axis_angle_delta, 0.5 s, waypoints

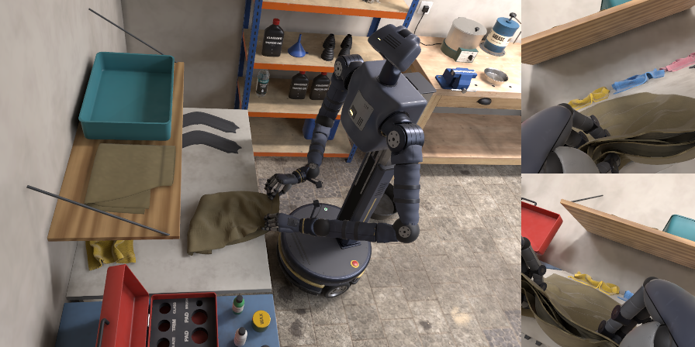R 456 59 835, 68 30 -67, 71 -8 69, 1, tips 15 34 125, 22 50 126, 4 50 125, -12 47 122, -27 67 109. L 504 174 820, 44 -48 -76, -80 18 -57, 0, tips 20 -53 119, 21 -70 124, 2 -54 129, -12 -56 122, -27 -87 110. Base. Camera 1039 1058 2204, -31 -61 -73, -94 32 13

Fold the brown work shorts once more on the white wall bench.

right gripper: 0.0; thumb: 0.1 1.8 -0.6; index: -0.2 -1.1 -0.4; middle: 0.1 -0.5 -0.3; ring: 0.0 0.1 0.0; little: 0.0 0.0 0.0
left position: -0.4 0.1 0.2; rotation: -0.78 0.41 0.47 0.1; thumb: -0.1 -1.7 -1.0; index: 0.0 1.1 -0.3; middle: 0.3 1.7 -0.9; ring: 0.0 0.1 0.0; little: 0.0 -0.1 0.0
base: 0.0 0.0 0.0
